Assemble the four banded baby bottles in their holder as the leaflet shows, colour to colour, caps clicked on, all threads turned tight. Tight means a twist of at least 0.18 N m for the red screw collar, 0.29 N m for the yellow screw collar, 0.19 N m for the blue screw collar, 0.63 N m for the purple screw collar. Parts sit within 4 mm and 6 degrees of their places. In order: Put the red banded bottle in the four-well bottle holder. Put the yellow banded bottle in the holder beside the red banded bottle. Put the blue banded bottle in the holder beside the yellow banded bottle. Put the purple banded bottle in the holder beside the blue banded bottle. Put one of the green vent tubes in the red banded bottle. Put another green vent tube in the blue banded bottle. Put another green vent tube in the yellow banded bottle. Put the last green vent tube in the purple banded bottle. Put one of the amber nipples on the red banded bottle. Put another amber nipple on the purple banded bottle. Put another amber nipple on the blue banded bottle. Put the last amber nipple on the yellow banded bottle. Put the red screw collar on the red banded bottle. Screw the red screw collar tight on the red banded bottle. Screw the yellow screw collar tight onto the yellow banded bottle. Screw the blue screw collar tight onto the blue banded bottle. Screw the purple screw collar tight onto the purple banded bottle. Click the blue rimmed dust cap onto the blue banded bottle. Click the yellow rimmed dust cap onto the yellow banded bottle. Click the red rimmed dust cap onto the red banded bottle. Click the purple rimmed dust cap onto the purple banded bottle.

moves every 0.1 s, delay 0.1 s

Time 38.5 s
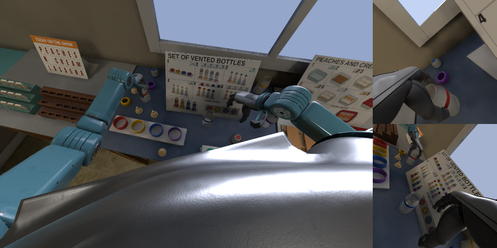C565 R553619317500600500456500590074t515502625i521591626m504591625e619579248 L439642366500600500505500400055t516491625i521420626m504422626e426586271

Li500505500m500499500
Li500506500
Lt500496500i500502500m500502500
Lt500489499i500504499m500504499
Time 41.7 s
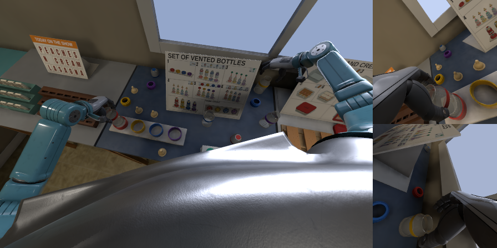C565 R612628379516597518426500567074t515502625i521591626m504591625e613568288 L413629321500600500505500400051t516490624i521425625m504424625e394592227

hold
hold
L500511502
L500522503
L500524502
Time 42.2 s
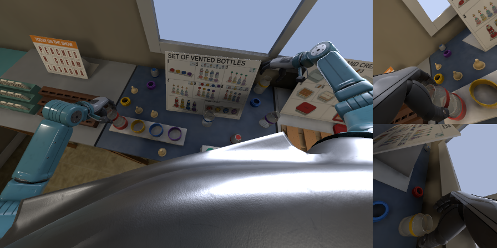C565 R612628379516597518426500567074t515502625i521591626m504591625e613568288 L413632321500600500505500400051t516490624i521425625m504424625e395592227

L500518501
L500510500
hold
hold
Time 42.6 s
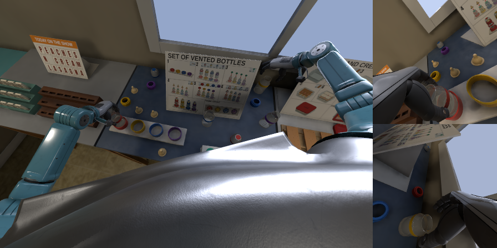C565 R612628379516597518426500567074t515502625i521591626m504591625e613568288 L413638322500600500505500400051t516490624i521425625m504424625e397594227

R501493500505489497500 Lt500487499i500508499m500505499
R502489500510479494500 Lt500496500i500503500m500502500
R502498499511478493500 L500499500t500501500i500499500m500499500
R501510499508483495500 Lt500501500i500499500m500499500
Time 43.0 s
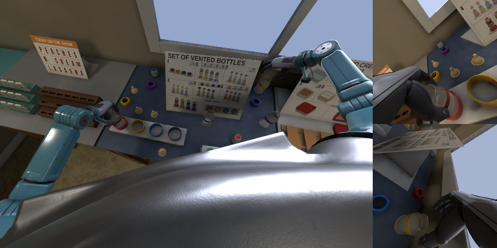C565 R613625379517594530414499552074t515502625i521591626m504591625e614568287 L413638321500600500505500400052t516491624i521424626m504423625e397594227

R500511499505490497500 L500498500t500501500i500498500m500498500
L500497500t500502500i500498500m500497500
L500495500t500505500i500493500m500493500
L500492500t500509500i500487500m500487500
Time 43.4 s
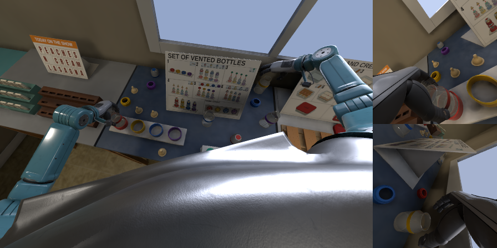C565 R613628379516591538409500541074t515502625i521591626m504591625e613570287 L413638321500600500505500400057t516493624i521421626m504420625e397594226

L500485500t500506500
L499477500t499501500
R500500500 L494465496500503500500
L488457492500506500500
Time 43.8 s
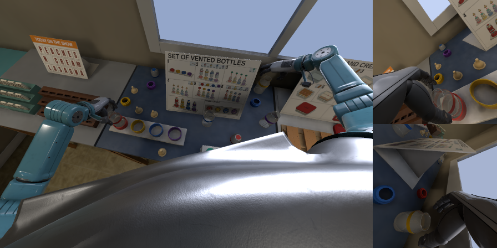C565 R613628379517591538409500541074t515502625i521591626m504591625e613570287 L412630321500600500505500400075t515499624i521409626m504409625e395592227

L482459488499508500500
L480466486499508500500
L482474488500507500500
L486481490500505500500
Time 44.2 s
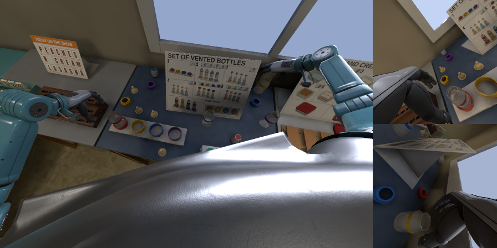C565 R613628379517591538409500541074t515502625i521591626m504591625e613570287 L405614316500600500494500400074t515498624i521409626m504408625e386584225

L492490495
hold
L500500500
hold
R500502500
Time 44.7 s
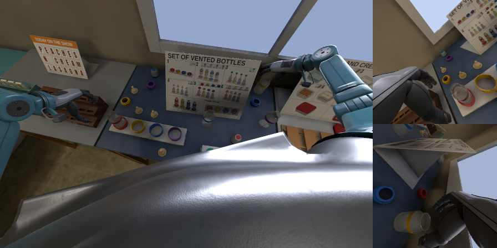C565 R613628379517591537409500541074t515502625i521591626m504591625e613570287 L402610314500600500491500400074t515498624i521409626m504408625e382580222

R500510501
R500519501
R500525501
R501525500
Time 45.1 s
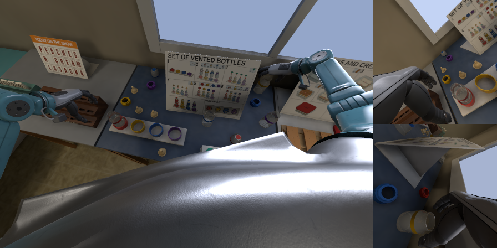C565 R613634379516591537409500541074t515502625i521591626m504591625e611571288 L402610314500600500491500400074t515498624i521409626m504408625e382580222

R500521500
R500515500
R500509500
hold
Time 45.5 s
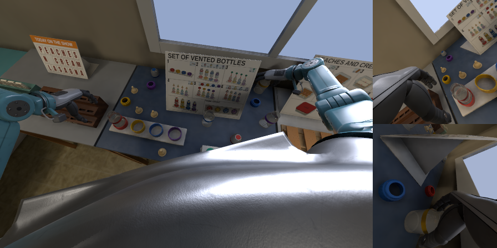C565 R613642379516591538409500541074t515502625i521591626m504591625e606574292 L402610314500600500491500400074t515498624i521409626m504408625e382580222

hold
hold
Rt500503500i500497500m500495500
hold
Rt500503500m500495500
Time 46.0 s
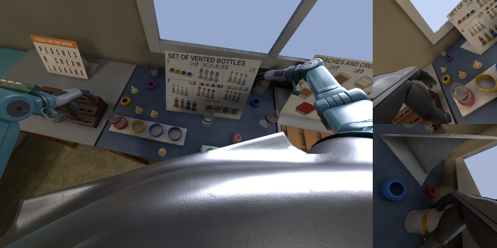C565 R613642380517591538409500541070t515504625i521589626m504589625e605574292 L402610314500600500491500400074t515498624i521409626m504408625e382580223

Rt500503500i500497500m500495500
Rt500503500m500495500
Rt500503500i500497500m500495500
Rt500503500i500497500m500495500
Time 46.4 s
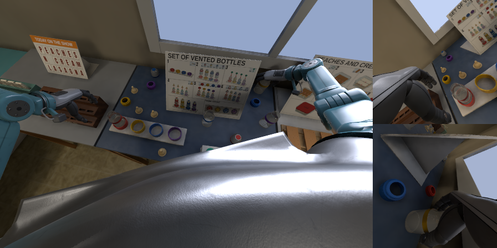C565 R613642379517591537409500541062t515507625i521586626m504582625e605574292 L402610314500600500491500400074t515498624i521409626m504408625e382580223

Rt500503500i500497500m500495500
Rt500503500i500497500m500495500
Rt500504500i500496500m500498500
Rt500499500i500496500m500500499
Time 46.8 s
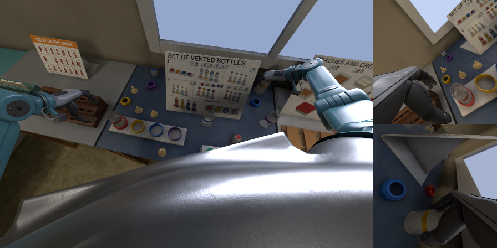C565 R613642379517591537409500541056t516509625i521582626m504578626e605574292 L402610314500600500491500400074t515498624i521409626m504408625e382580223

Ri500495500
Ri500494500
Ri500494499
Rt500504499i500498499
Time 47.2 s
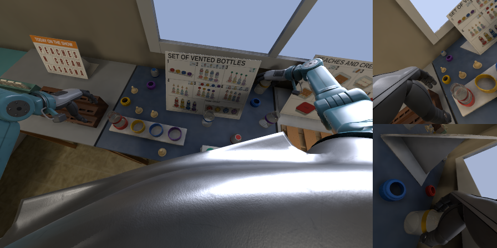C565 R613642379517591537409500541055t515507625i521577626m504578625e605574292 L402610314500600500491500400074t515498624i521409626m504408625e382580223

Rt500512499i500496499m500498500
Rt501518499i500492499m500496500
Ri500490499m500495500
R500491500t501517499i499487498m500493499
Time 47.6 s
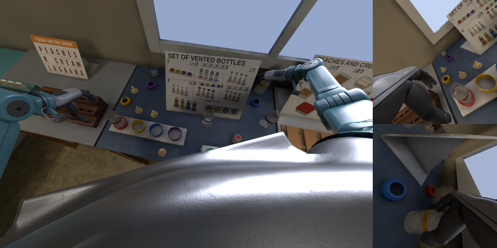C565 R613642379517591537409500541052t515511624i521577625m504578625e605574292 L402610314500600500491500400074t515498624i521409626m504408625e382580223

R500474500500499500500
R501457500500498500500
R500445500500498500500t501517498
R500438500500497500500e523473491
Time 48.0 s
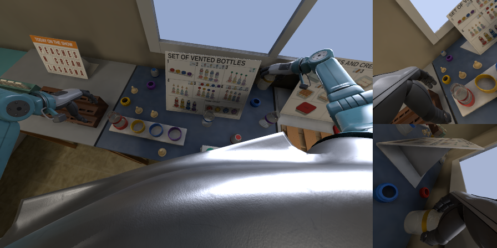C565 R613629380516591538408500539051t515510625i521576625m504576625e610571289 L402610314500600500491500400074t515498624i521409626m504408625e382580223

R500436500500497501500e520470495
R500437500500497501500
R500437500500497500500
R500437500500497500500
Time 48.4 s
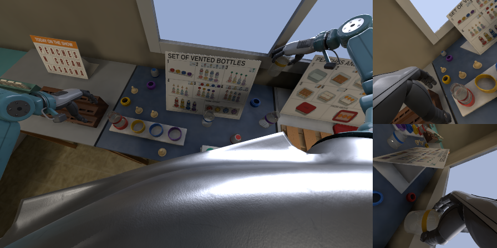C565 R613603380514591538407500536051t515510625i521576625m504577625e619560286 L402610314500600500491500400074t515498624i521409626m504408625e382580223

R500437500499497500500
R495439498500496500500
R487441495500496501500
R474453490500497501500
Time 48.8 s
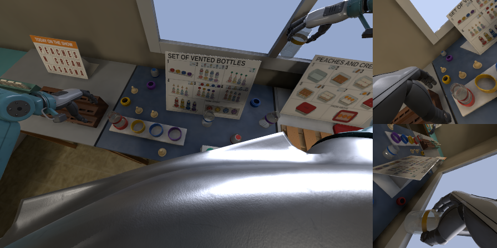C565 R612576379513591539405500531051t515510625i521576625m504576625e620551289 L402610314500600500491500400074t515498624i521409626m504408625e382580222

R459470485500497500500
R448488481500497500500
R443501479500496501500e508498487
R441509479500496501500e506499490
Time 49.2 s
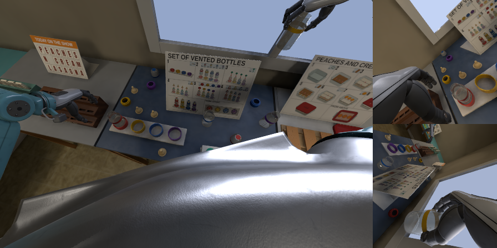C565 R594565372511591539404501527051t515510625i521576625m504576625e622547287 L402610314500600500491500400074t515498624i521409626m504408625e382580223

R441512478500496501500
R441512479500496501500
R441511479500496501500
R441511479500496501500
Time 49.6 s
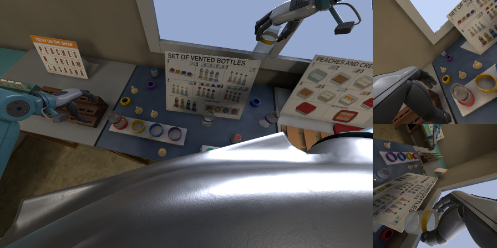C565 R569570363509591540402500522051t515510625i521576625m504576625e623548284 L402610314500600500491500400074t515498624i521409626m504408625e382580223

R441511478500496501500
R442511478500496501500
R442510479500496501500
R442511479500496500500
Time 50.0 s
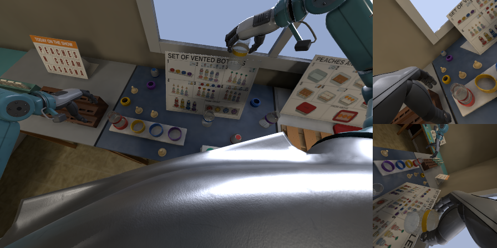C565 R544574354507591541401500516051t515510625i521576625m504576625e617556291 L402610314500600500491500400074t515498624i521409626m504408625e382580223

R441511479500496500500
R441510479500496500500
R442510478500496501500
R442510478500496501500
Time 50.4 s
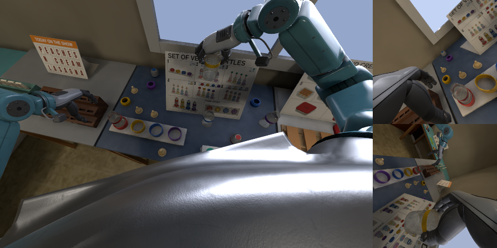C565 R519579345505591541401500511051t515510625i521576625m504576625e603565301 L402610314500600500491500400074t515498624i521409626m504408625e382580223

R442511478500496500500
R442511479500496500500
R442510479500496501500
R442510478500496501500
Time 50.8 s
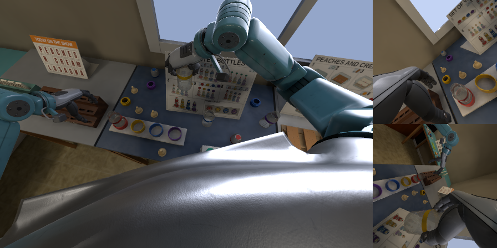C565 R494583336502591541400500505051t515510625i521576625m504576625e582572309 L402610314500600500491500400074t515498624i521409626m504408625e382580223

R443510478500497500500
R442511478500497500500
R442510479500496501500
R442511479500496501500
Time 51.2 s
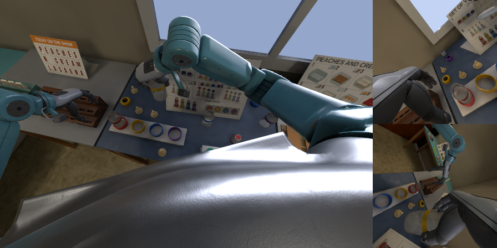C565 R470588326501591541400500501051t515510625i521576625m504576625e560575312 L402610314500600500491500400074t515498624i521409626m504408625e382580223

R443513479500497501500
R446520480500497500500
R451530481500496500500e465503487
R462542485500496501500e480497495
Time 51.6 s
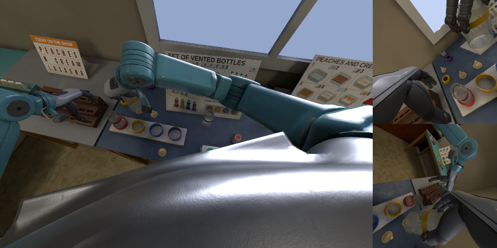C565 R446595318499591541400501496051t515510625i521576625m504576625e539576308 L402610314500600500491500400074t515498624i521409626m504408625e382580223

R476552491500497501500e494496500
R489556497500497501500e502500500
R497553500e505509495
R501545501499498501500
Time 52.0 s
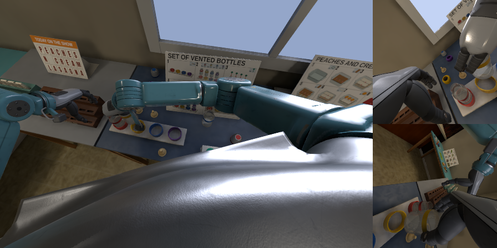C565 R436616314497591541400500492051t515510625i521576625m504576625e533575307 L402610314500600500491500400074t515498624i521409626m504408625e382580222

R501535500
R501522500500499500500
R501510500
hold
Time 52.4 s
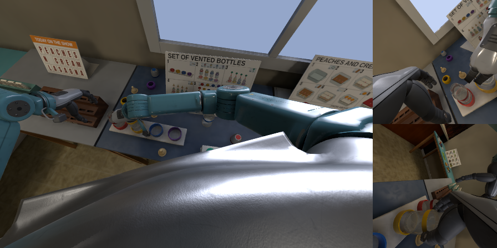C565 R437629314496591541401500490051t515510625i521576625m504576625e534580303 L402610314500600500491500400074t515498624i521409626m504408625e382580223

hold
hold
R498511500e498499500
R496523499m500493498e495498499
R497524500e496501497
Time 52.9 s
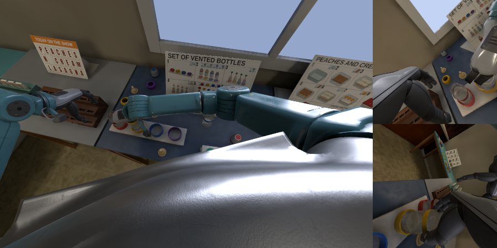C565 R436631314496591541401500490051t515510625i521576625m504576625e534580303 L402610314500600500491500400074t515498624i521409626m504408625e382580223

R499518500e498504496
R501511500e500503497
hold
hold
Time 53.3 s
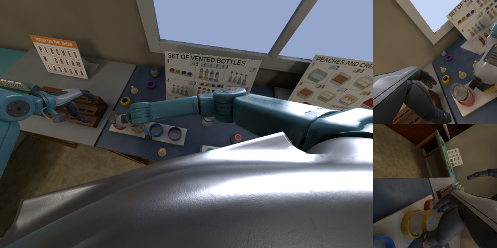C565 R436639314496591541401500490051t515510624i521576625m504576625e532581302 L402610314500600500491500400074t515498624i521409626m504408625e382580223

R500500500
Rt501513499i500491499m501495499
Rt500505500i500497500m500498500
R500499500t500499500i500501500m500501500
Rt500499500i500501500m500501500
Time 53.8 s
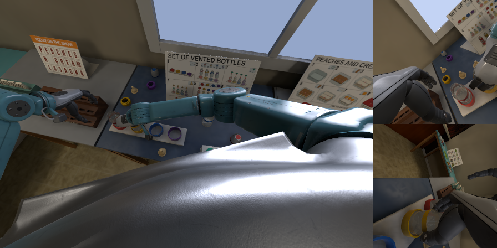C565 R436639314496591541401500490052t515509625i521577626m504576625e532581302 L402610314500600500491500400074t515498624i521409626m504408625e382580223

R500498500t500499500i500502500m500502500
Rt500498500i500502500m500502500
R500498500t500495500i500507500m500507500
R500496500t500491500i500513500m500513500
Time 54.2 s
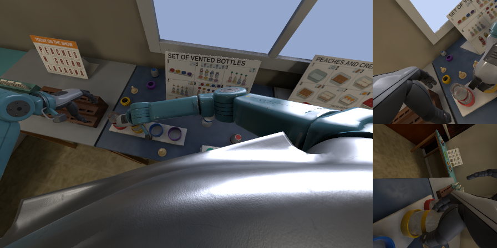C565 R436638314496591541401500490057t515507625i521579626m504579625e532581302 L402610314500600500491500400074t515498624i521409626m504408625e382580222

R500491500t500495500
R500483500t500499500
R501474501
R509463507498504501500
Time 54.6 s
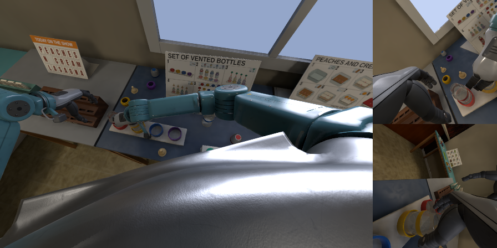C565 R436633314496591541401500490075t515501625i521591626m504591625e533580303 L402610314500600500491500400074t515498624i521409626m504408625e382580223

R519454515497508502500
R528453521496510502500
R534456525495512502500 L503500500500501500500
R537458528495513502500e531482518 L517502501500502500500
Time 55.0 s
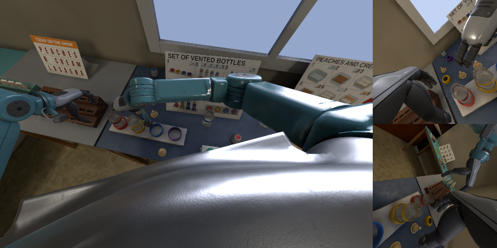C565 R445614321498593537400497501075t515502625i521591626m504591625e540575310 L402610314500600500491500400074t515498624i521409626m504408625e382580222

R538459529495513502500 L534503503500504500500
R538460529495513501500 L550504504500506500500
R538460529495514501500 L559505505500508500500
R538460529495514502500 L562506505500509500500
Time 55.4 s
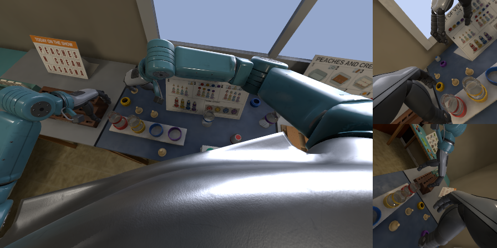C565 R461597332501595530402495521075t515502625i521592626m504591625e553567316 L418612315500600500484500401074t515498624i521409626m504408625e386584227

R539460529494514503500 L563506505500509500500
R539460529494514502500 L564505505500509500500
R540461528495514502500 L563505505500509500500
R544466525495514502500 L562505505500510499500
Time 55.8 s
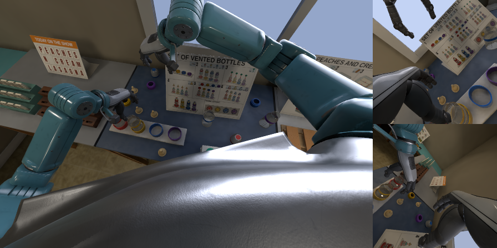C565 R478580344503598522409494541075t515502625i521592626m504591625e565560319 L445614318499600500471500404074t515498624i521409626m504408625e397592238

R549471523494515502500 L563505504500510499500
R555478519494515502500 L563506504500510500500
R558485514495514502500e544490489 L563506505500510500500
R561493509495513502500 L563505505500510500500
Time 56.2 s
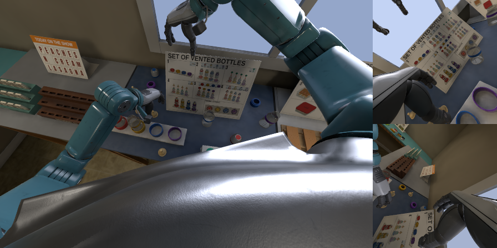C565 R499569353503599513420495560075t515502625i521592626m504591625e579554319 L472616320500600500457499410074t515498624i521409626m504408625e412596249

R562497507495513502500 L563505504500509499500
R562500506495513502500 L563505504500509499500
R560500505495512502500 L563505505501509500500
R554500504496510501500 L563506505501509500500e536489524
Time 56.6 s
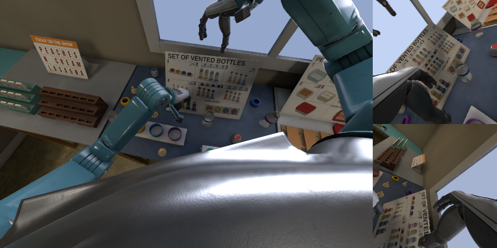C565 R525568355501600506433497574075t515502625i521592626m504591625e599552310 L498619322500600499445499416074t515498624i521409626m504408625e430597259

R547500504496509501500 L561507504500509499500e526479531
R537500503497507501500 L553510504500508499500e519474532
R527500502498505500500 L544513504500506499500e517474526
R515500501 L529517502500504499500e512482517
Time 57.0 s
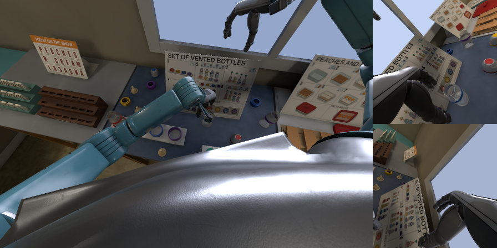C565 R544567356500600501442499582075t515502625i521592626m504591625e612548300 L523622323499600500435499424074t515498624i521409626m504408625e443589270

R505500501500501500500 L515519501500502499500e505490509
L505514501500501499500e500496504
R499500500
hold
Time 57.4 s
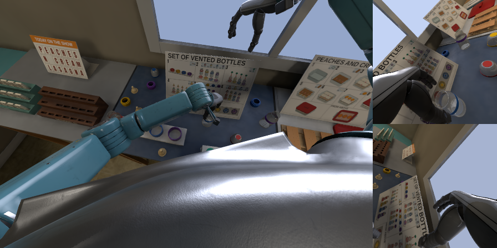C565 R546567357500600500443500582075t515502625i521592626m504591625e614548298 L529628324500600500433500426074t515498624i521409626m504408625e447583276

hold
L499510500e498499501
L499520500e498498502
L500525500e499497503
L500525500e501497502
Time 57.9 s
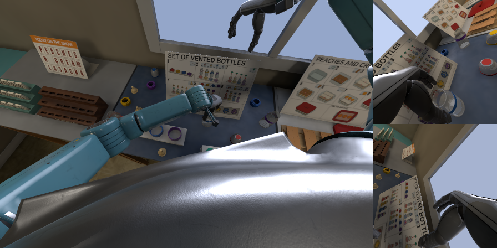C565 R546567357500600500443500582075t515502625i521592626m504591625e614548298 L529632324500600500433500426074t515498624i521409626m504408625e446583276

L500521500e502500500
L500515500
L500509500
hold
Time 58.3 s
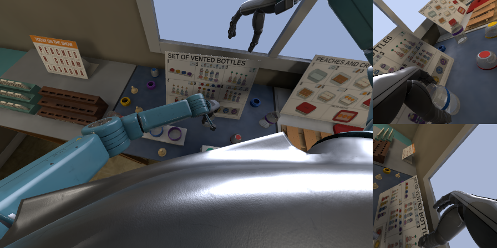C565 R546567357500600500443500582075t515502625i521592626m504591625e614548298 L529641324500600500433500426074t515498624i521409626m504408625e447583276

hold
hold
Lt500495500i500504500m500505500
hold
Li500504500m500505500
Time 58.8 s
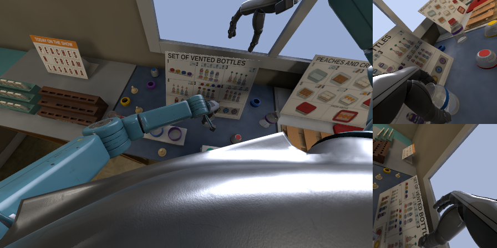C565 R546567357500600500443500582075t515502625i521592626m504591625e614548298 L529642324500600500433500426070t515495624i521411626m504411625e447583276

Lt500496500i500504500m500505500
Lt500496500i500504500m500505500
Lt500496500i500504500m500505500
Lt500496500i500504500m500505500
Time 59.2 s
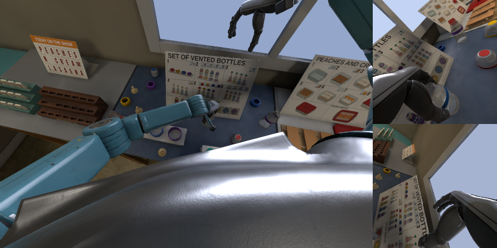C565 R546567357500600500443500582075t515502625i521592626m504591625e614548298 L529642324500600500433500426059t515491624i521416626m504417626e447583276

Lt500496500i500505500m500505500
Lt500496500i500505500m500505500
Lt500501500i500505500m500500499
Lt500496500i500502500m500501500
